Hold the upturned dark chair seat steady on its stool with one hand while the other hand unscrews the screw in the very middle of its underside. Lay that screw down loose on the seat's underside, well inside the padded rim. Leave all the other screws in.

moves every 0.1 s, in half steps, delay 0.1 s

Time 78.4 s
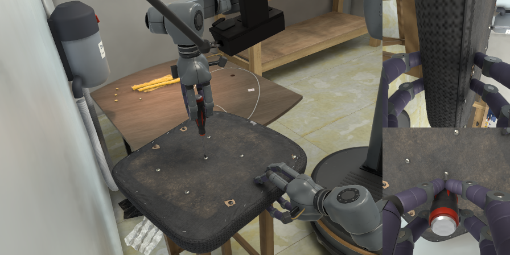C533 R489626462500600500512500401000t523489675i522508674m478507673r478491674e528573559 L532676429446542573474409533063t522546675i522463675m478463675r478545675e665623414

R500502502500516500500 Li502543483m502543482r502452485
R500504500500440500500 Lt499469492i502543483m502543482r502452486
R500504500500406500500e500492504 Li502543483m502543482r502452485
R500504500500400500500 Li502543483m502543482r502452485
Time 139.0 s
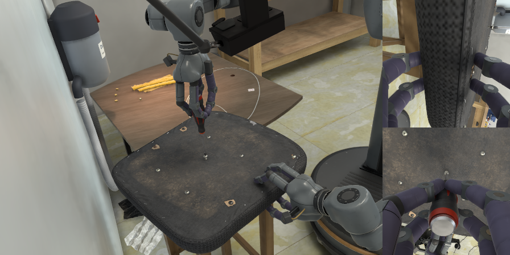C533 R489624462500600500564500577000t523490676i522508674m478507674r478490674e527569560 L532676429446542573474409533063t522546675i522463675m478464675r478545675e665623414

R500498500500600500500
R500498500500600500500
R500500500500600500500
R500500500500598500500
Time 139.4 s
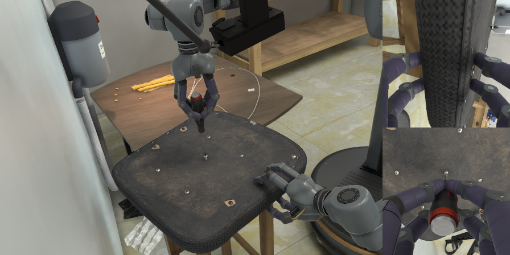C533 R489623462500600500599500512000t523490676i522508674m478507674r478490674e527570560 L532676429446542573474409533063t522546675i522463675m478464675r478545675e665623414

R502498498500598500500
R502498498500600498500
R500500500500600498500
R500500502500600500500
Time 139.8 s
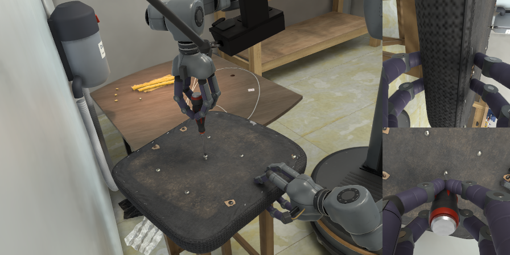C533 R489623461500600500580500440000t523490676i522508674m478507674r478490674e527571559 L532676429446542573474409533063t522546675i522463675m478464675r478545675e665623414

R500500500500600500500
R500500500500598500500
R500500500500598500500
R500502500500574500500
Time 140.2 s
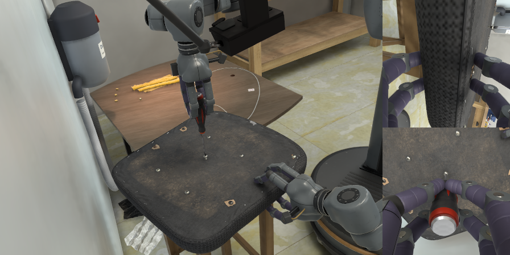C533 R489624462500600500517500402000t523490676i522508674m478507674r478490674e528572559 L532676429446542573474409533063t522546675i522463675m478464675r478545675e665623414

R500502500500500500500
R500504500500432500500
R500504500500404500500
R500504502500398500500e498488502
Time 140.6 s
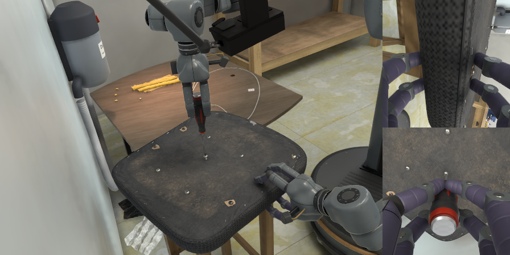C533 R489624462500600500511500401000t523490676i522508674m478507674r478490674e528572559 L532676429446542573474409533063t522546675i522463675m478464675r478545675e665623414

R500504502500398500500
R498504500500400500500
R500504500500400500500
R500504500500400500500
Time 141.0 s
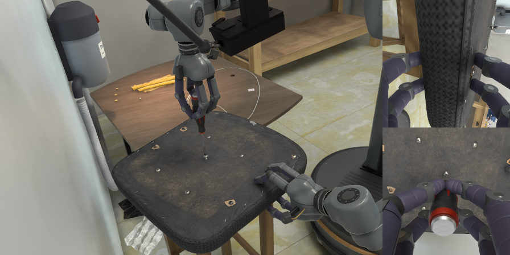C533 R489624462500600500576500435000t523490676i522508674m478507674r478490674e527571560 L532676429446542573474409533063t522546675i522463675m478464675r478545675e665623414

R500504500500400500500
R498504500500398500500
R498504500500398500500
R500504500500400500500
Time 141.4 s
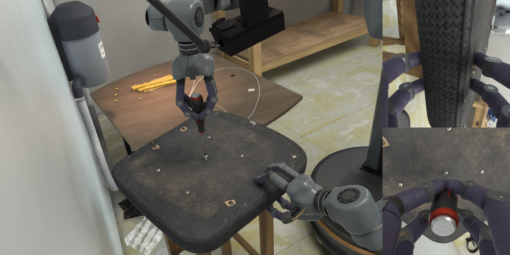C533 R489624462500600500600500506000t523490676i522508674m478507674r478490674e527570560 L532676429446542573474409533063t522546675i522463675m478464675r478545675e665623414

R500504500500400500500
R500504500500400500500
R500504500500400498500
R500504500500400500500
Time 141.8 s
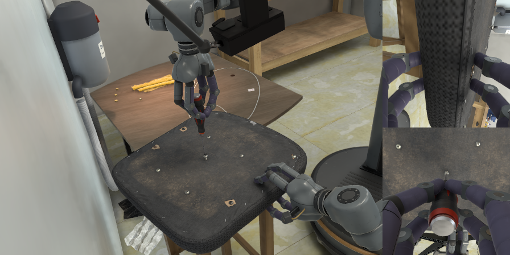C533 R489624462500600500569500573000t523490676i522508674m478507674r478490674e527570560 L532676429446542573474409533063t522546675i522463675m478464675r478545675e665623414

R500504500500398500500
R500504502500398500500
R500504502500400500500
R500504502500400500500
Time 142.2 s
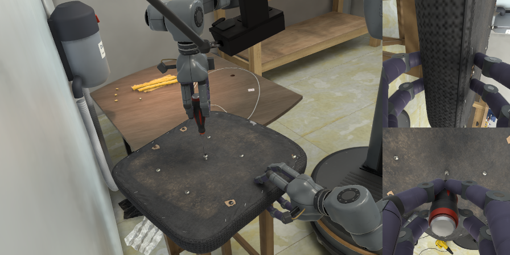C533 R489624461500600500499500600000t523490676i522508674m478507674r478490674e527569560 L532676429446542573474409533063t522546675i522463675m478464675r478545675e665623414

R500504500500400500500
R500504500500400500500
R500504500502400500500
R498504502502400500500e498488498
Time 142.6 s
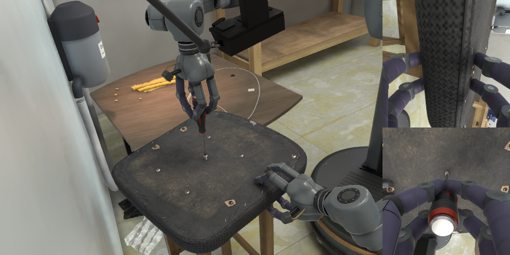C533 R489624461500600499431500572000t523490676i522508674m478507674r478490674e527569560 L532676429446542573474409533063t522546675i522463675m478464675r478545675e665623414

R498504502500400500500
R498504502500400500500
R500504502500398500500
R500504500500398500500
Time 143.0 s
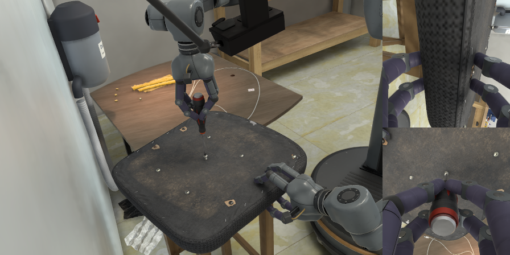C533 R489624462500600500400500505000t523490676i522508674m478507674r478490674e527567560 L532676429446542573474409533063t522546675i522463675m478464675r478545675e665623414

R500504500500400500500
R500504500500400500500
R498504502500418500500
R498504502502458500500
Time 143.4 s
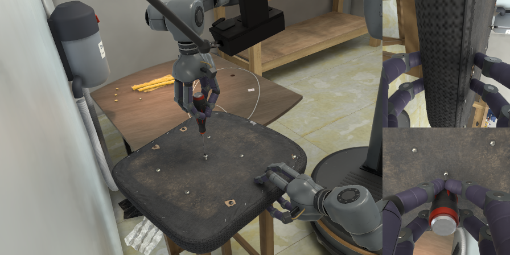C533 R489624461500600500424500434000t523490676i522508674m478507674r478490674e527567560 L532676429446542573474409533063t522546675i522463675m478464675r478545675e665623414

hold
R500504500
hold
R500502500
R500500500
R500498500500520500500
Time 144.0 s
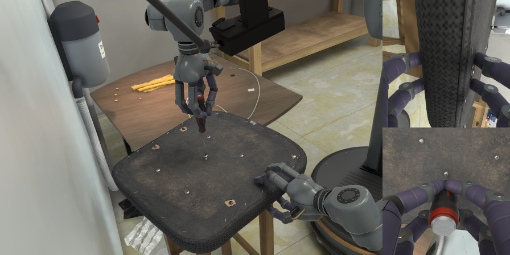C533 R489624462500600500438500422000t523490676i522508674m478507674r478490674e527567560 L532676429446542573474409533063t522546675i522463675m478464675r478545675e665623414

R500498500500558500500
R500498500500588500500
R500498500500598500500
R500498500500600500500
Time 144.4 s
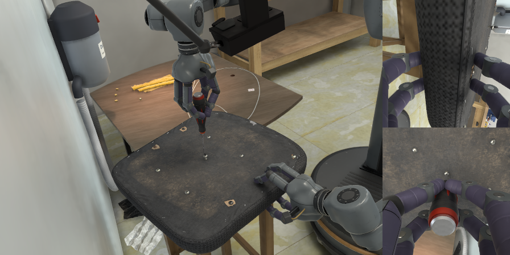C533 R489623462500600500413500451000t523490676i522508674m478507674r478490674e527567560 L532676429446542573474409533063t522546675i522463675m478464675r478545675e665623414

R500498500500600500500
R500498500500600502500
R500500500500600502500
R500500500500600500500
